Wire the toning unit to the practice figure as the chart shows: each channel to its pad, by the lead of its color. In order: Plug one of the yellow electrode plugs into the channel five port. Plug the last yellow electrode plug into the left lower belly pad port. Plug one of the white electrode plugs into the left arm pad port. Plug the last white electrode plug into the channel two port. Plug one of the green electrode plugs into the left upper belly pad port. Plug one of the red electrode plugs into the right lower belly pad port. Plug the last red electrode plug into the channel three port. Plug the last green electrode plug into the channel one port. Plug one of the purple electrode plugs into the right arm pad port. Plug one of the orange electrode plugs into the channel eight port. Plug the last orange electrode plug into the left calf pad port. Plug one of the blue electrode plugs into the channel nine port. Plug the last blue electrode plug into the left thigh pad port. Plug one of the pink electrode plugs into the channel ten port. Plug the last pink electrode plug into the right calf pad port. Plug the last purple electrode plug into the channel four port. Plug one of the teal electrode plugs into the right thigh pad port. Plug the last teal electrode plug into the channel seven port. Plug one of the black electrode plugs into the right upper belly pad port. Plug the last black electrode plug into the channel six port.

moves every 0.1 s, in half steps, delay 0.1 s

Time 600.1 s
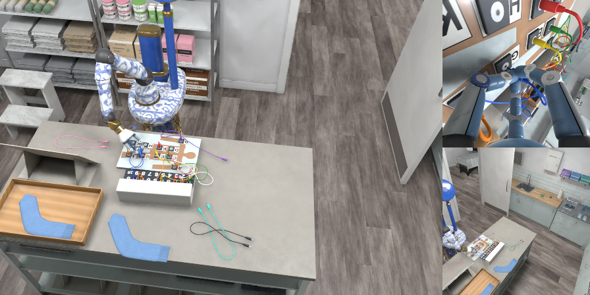C550 R393936604567562458540423451000t500495642i510499644m491503644e351827671

R500500500
hold
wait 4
R500498500
R500496500
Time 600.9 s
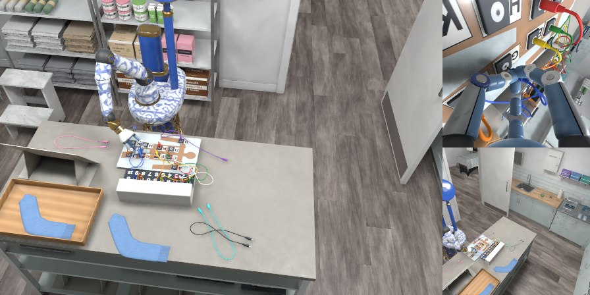C550 R392935604567562458540423451000t500495642i510499644m491503644e351827671

R500494502
hold
R498498504
R498502502
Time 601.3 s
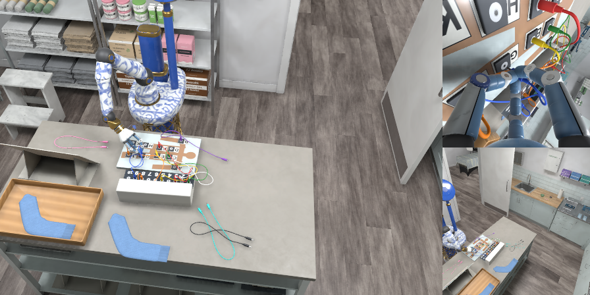C550 R392935605567562458541423451000t500495642i510499644m491503644e352826671

hold
R500502500
R500502500
R500502500
